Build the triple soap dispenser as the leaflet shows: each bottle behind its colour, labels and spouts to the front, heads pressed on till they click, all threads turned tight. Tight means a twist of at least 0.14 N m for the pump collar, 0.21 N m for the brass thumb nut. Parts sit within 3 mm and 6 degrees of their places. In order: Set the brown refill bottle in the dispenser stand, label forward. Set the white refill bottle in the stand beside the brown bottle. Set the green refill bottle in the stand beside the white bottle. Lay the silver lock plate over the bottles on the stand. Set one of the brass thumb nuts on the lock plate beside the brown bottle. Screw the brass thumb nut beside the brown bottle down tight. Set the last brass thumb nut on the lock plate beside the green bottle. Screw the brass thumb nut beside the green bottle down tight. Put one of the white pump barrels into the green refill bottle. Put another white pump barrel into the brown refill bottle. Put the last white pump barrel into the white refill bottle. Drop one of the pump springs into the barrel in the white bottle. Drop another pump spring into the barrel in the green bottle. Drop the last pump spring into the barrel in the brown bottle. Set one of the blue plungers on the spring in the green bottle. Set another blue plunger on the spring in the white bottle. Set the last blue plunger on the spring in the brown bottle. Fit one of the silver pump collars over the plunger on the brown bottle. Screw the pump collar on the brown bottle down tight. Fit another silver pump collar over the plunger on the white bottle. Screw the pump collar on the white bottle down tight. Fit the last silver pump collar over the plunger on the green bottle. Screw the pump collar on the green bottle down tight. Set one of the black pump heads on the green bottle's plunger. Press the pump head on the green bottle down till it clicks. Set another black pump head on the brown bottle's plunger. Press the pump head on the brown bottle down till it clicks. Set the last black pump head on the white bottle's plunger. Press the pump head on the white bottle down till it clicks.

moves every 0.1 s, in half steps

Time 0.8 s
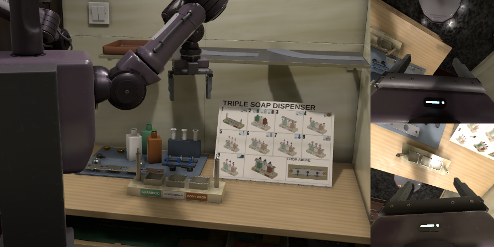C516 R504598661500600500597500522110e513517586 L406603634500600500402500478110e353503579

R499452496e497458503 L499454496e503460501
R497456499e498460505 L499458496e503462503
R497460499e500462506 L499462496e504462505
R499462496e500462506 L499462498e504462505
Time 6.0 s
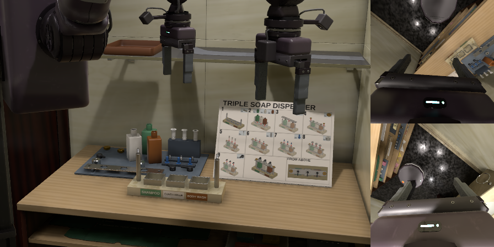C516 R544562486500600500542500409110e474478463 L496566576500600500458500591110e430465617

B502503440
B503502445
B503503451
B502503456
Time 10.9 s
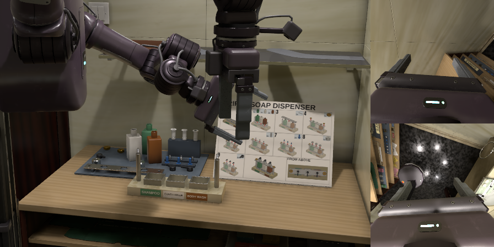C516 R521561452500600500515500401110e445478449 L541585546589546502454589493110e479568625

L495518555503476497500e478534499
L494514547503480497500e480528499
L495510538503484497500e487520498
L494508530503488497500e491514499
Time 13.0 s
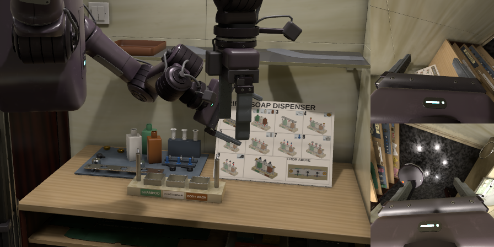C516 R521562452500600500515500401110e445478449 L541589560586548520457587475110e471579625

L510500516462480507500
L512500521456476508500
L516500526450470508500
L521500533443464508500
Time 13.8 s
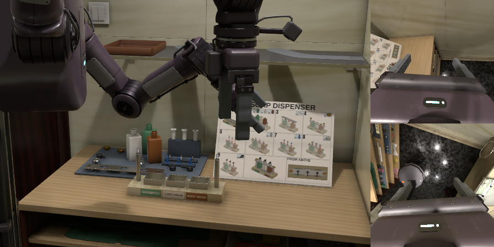C516 R521562452500600500515500401110e445478449 L552592578569572510489523403110e460590624

L531514602430440502500
L526522618432436501500
L518528636437432497500e450526508
L509534652441428496500
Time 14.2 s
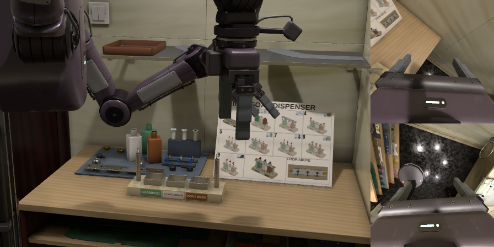C516 R521562452500600500515500401110e445478449 L558598606565576505539473412110e449597624

L496540668445426495500
L480546678450426493500e448520509
L462552682459426492500e445518507
L445552682465428492500e448514509
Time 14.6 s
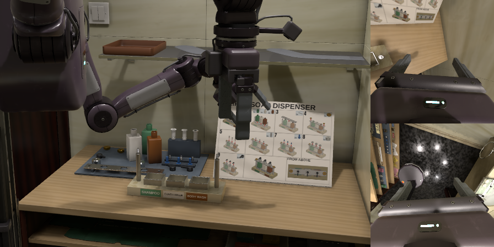C516 R521562452500600500515500401110e445478449 L552609645564576514574445461110e437602623

L431550677471430489500e450512510
L417546669477432489500e450510510
L408542655484438491500e454508508
L406536639489444493500
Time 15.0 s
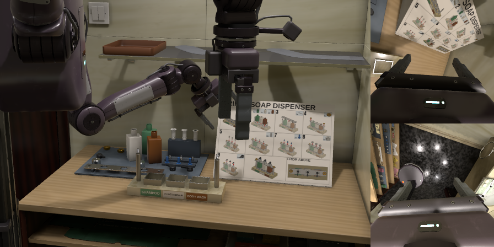C516 R520562452500600500515500401110e445478449 L533620681558575531577437510110e427604623

L407530619491452493500
L415522599493460494500
L428516577497468497500
L444510557499476498500e482500504
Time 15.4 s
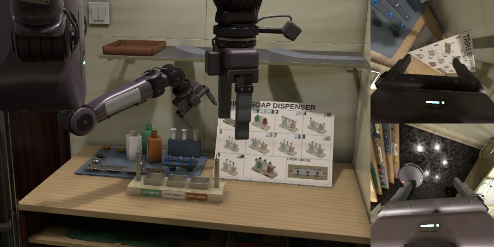C516 R520562452500600500515500401110e445478449 L516625702550575544567435534110e420605624

L462506535499484498500
L482502515499492498500
hold
hold
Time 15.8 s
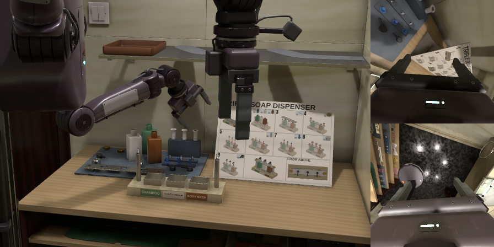C516 R521562452500600500515500401110e445478449 L513625705548574546565434538110e418605623

hold
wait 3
L500500500
hold
hold
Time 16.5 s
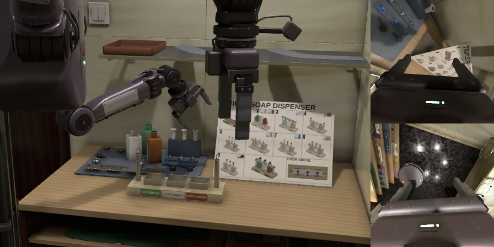C516 R521562452500600500515500401110e445478449 L513625705548574546565434538110e418605623

hold
L484510508494498502500
L470520517489494506489
L457530528484490508500
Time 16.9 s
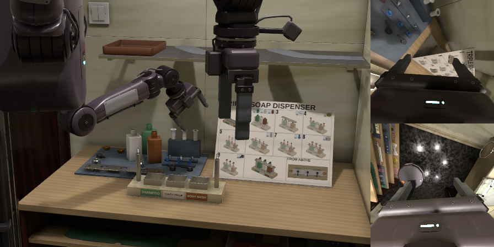C516 R520562452500600500515500401110e445478449 L509628707545578543566438544110e420605623

L448538538478488510466
L442542540475486513500
L438540540475484513460
L438534540475484513467
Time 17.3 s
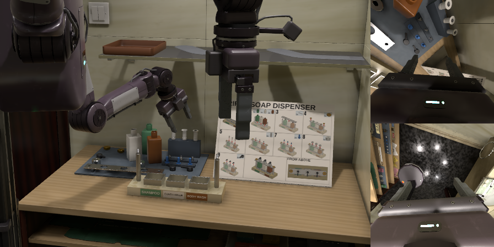C516 R521562452500600500515500401110e445478449 L496638716532589532565455561066e427604624

L440526539476486515467
L442520538476486517500
L444518538477484519495
L445514535477484519500
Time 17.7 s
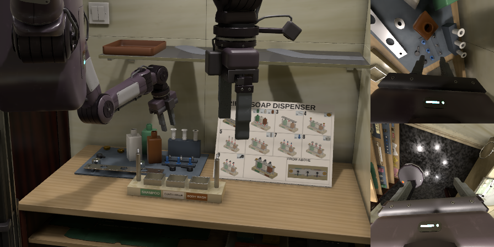C516 R520562452500600500515500401110e445478449 L483643724517597517561476575039e432601635

L445512535477486519500
L450510533481486518500
L453508530483488517500
L463506522486492514500
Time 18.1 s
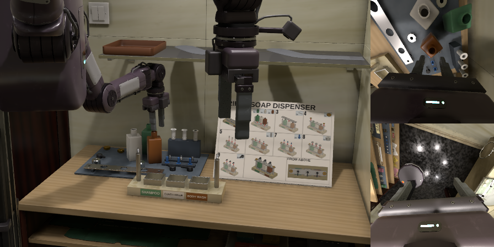C516 R520561453500600500515500401110e445478449 L473645732503600503556496583039e433595647

L473502514491492510500
L485500506
hold
hold
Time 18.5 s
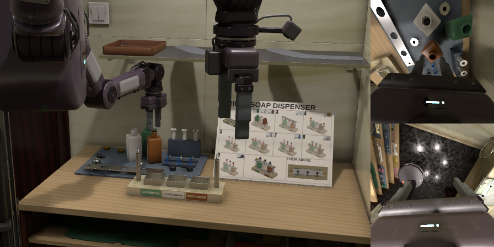C516 R520561453500600500515500401110e445478449 L470645733500600500553500585039e432593651

hold
hold
hold
L498516501
L498532501
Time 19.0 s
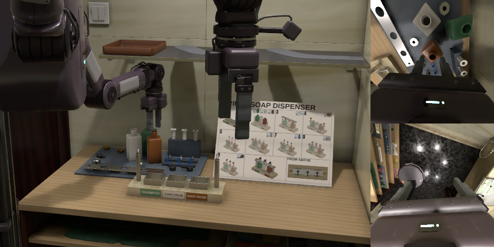C516 R520562453500600500515500401110e445478449 L470647733500600500553500585039e432593651

L496536501
L496532501
L496518501
hold
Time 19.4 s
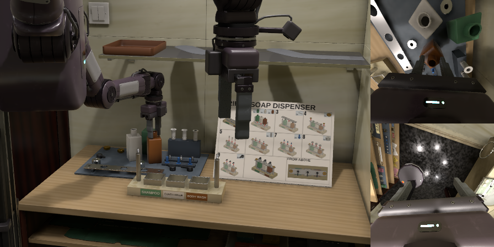C516 R520561453500600500515500401110e445478449 L470654733500600500553500585039e432593652

L497498499
L499498498500500500480
L499498498
hold
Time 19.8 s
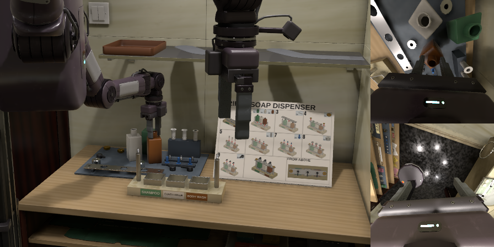C516 R520561453500600500515500401110e445478449 L470654733500600500553500585039e432593652

hold
hold
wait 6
L499498496
hold
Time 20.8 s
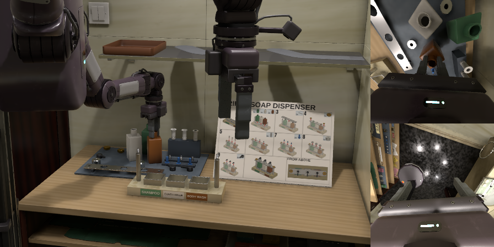C516 R520561453500600500515500401110e445478449 L470654733500600500553500585023e432593652

L497498499
hold
L497494499
L500482494500496500500
L500470487502488499500
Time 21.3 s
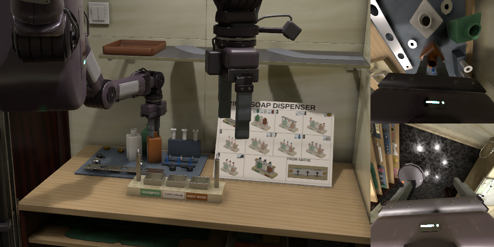C516 R520561453500600500515500401110e445478449 L470652733500600500552500585023e432593651

L501468478502478499500
L504470471502472499500
L507474468502468499500
L507480468504464499500
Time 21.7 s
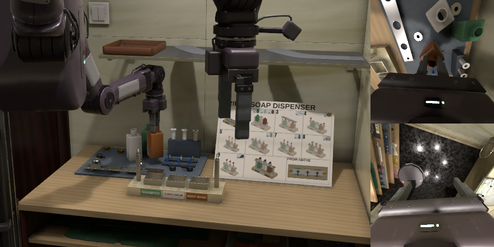C516 R520561453500600500515500401110e445478449 L472646727500600502534498594023e431597645

L509486467504464499500
L511490466503464497500
L514492467502464495500
L516494469502464495500
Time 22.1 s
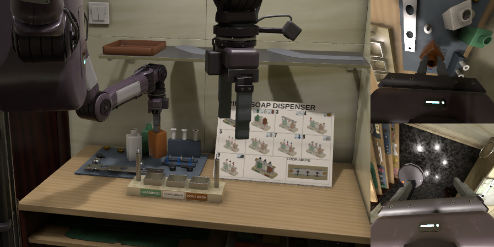C516 R520562453500600500515500401110e445478449 L474644720502600505506495600023e429600639

L519496470504464494500
L517496470504464494500
L517498470502464493500
L518498472502464493500
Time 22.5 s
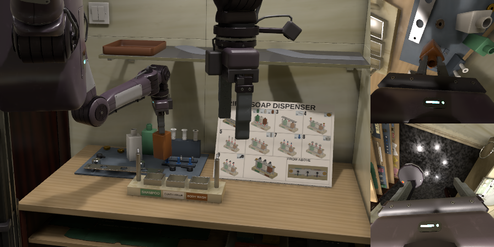C516 R521562452500600500515500401110e445478449 L479643713504600509477492597023e427602634

L519500470502466493500
L519500472504466492500
L519500472504464492500
L519500470501464491500
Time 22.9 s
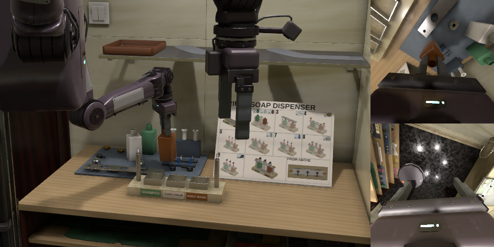C516 R521562452500600500515500401110e445478449 L484643707507599513451492587023e425603630

L519500470501466491500
L519500472501466491500
L519500472501464491500
L519500472499464492500
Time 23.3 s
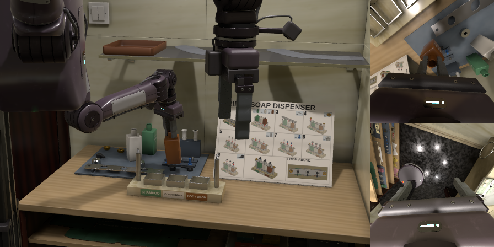C516 R521562452500600500515500401110e445478449 L488644700510598516429496570023e424604627

L519500470498466490500
L519498470498466490500
L519498470497464492500
L519496470497464492500
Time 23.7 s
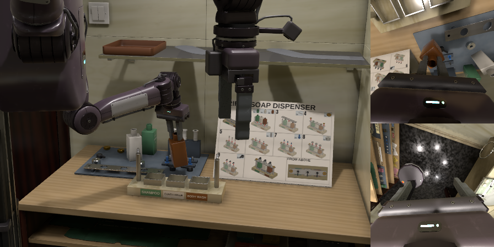C516 R521562452500600500515500401110e445478449 L493644693512598518412502548023e423604626

L520496467497466492500
L520496467495466493500e509496512
L520494467493466494500e513496517
L521492465493464494500e509496518
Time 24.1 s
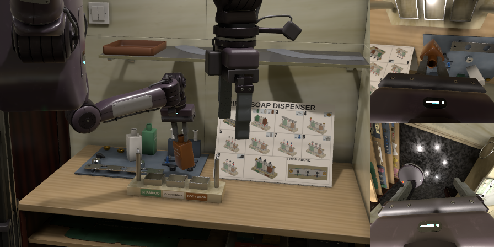C516 R521562452500600500515500401110e445478449 L498643686512598518403508522023e423604628

L519492463492464495500e508494521
L519492463492466495500
L520490461490466497500
L521488458489466500500
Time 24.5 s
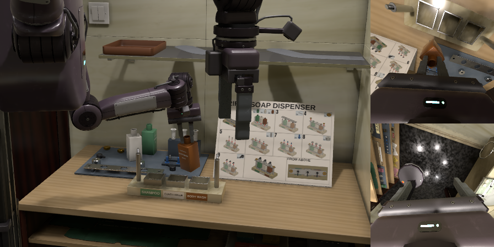C516 R521562452500600500515500401110e445478449 L503641677511598515401512494023e425603633

L521488458488466502500
L521488458486466503500
L520492456488466502500e526490512
L522494456488466502500e527494503
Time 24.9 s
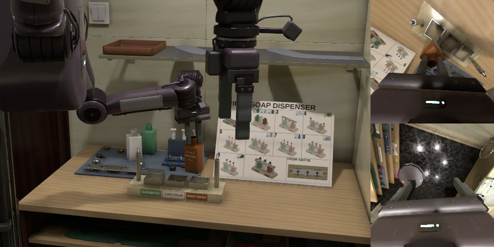C516 R521562452500600500515500401110e445478449 L508639667506600508406508467023e429600639

L520494456489468504500e530494502
L517494460489470506500e529494498
L514496467491476503500e523496494
L507498478494484502500e518498491
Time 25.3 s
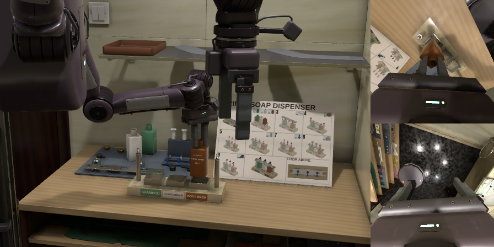C516 R521562452500600500515500401110e445478449 L513638658501600501416501446023e434599639

L503498490496490501500e511500494
Le507500495
L498498501500500500500
hold
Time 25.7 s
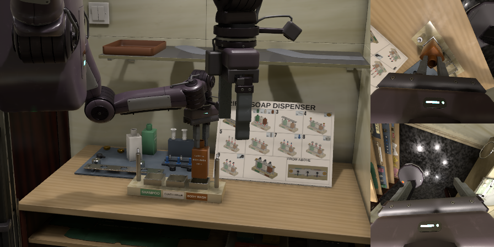C516 R521562452500600500515500401110e445478449 L514638657500600500418500443023e435598639

L496500501
L496508501
L494516502
L494518502502500499500
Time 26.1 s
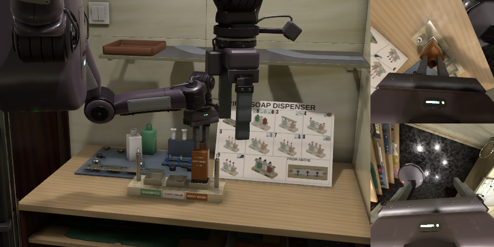C516 R521562452500600500515500401110e445478449 L513640657500600500418500443023e435599637

L496514501
L498514501
L498518501
L498520501
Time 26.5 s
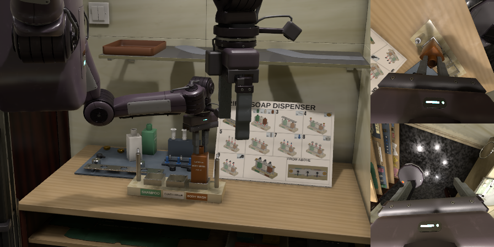C516 R521562452500600500515500401110e445478449 L513644657500600500418500443023e435600635

L499520503
L498512501
hold
hold
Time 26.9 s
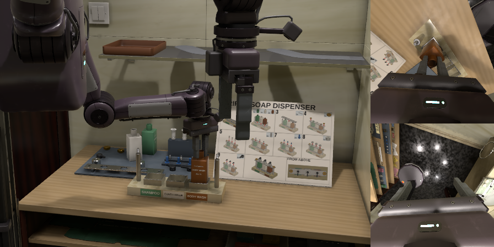C516 R521562452500600500515500401110e445478449 L513647657500600501418500443023e435601632

hold
hold
hold
L497498503
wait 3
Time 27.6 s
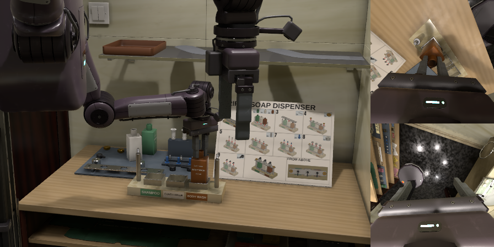C516 R521562452500600500515500401110e445478449 L513647657500600500418500443023e435601632

L498502501
L498504501500500500516
hold
hold
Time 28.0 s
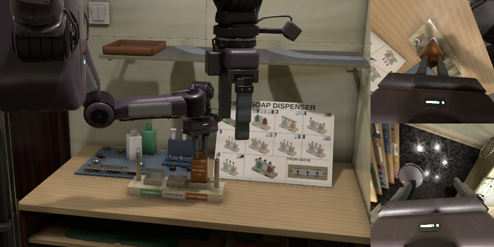C516 R520562452500600500515500401110e445478449 L513647657500600500418500443023e435601632

hold
hold
hold
hold
hold
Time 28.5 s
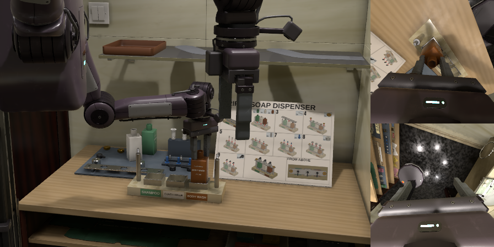C516 R521562452500600500515500401110e445478449 L513648657500600501418500443039e435601632

L499478503
L497460503
L493460509500496500500
L485468516500490500500
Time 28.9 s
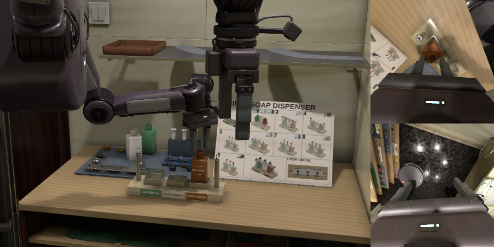C516 R521562452500600500515500401110e445478449 L512640658500600501419500441039e434599637

L473476531499482498500e484498514
L463486545499474498500e478504504
L456496554500468500500e477506502
L454504560500466500500
